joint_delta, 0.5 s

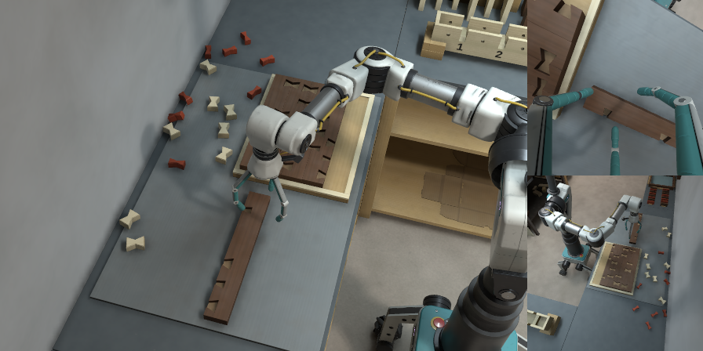R joints 99 20 -81 94 90 -99 -11, 634 7 874, 0 0 -100, 7 100 -1, 97, tips 0 -55 200, 48 28 200, -47 27 199. Torso joints 226. Base. Camera 389 1012 2259, 15 -61 -78, -96 -27 2

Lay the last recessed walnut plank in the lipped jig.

R508308488269473517130499t500500500i500500499m500500500 B500500500
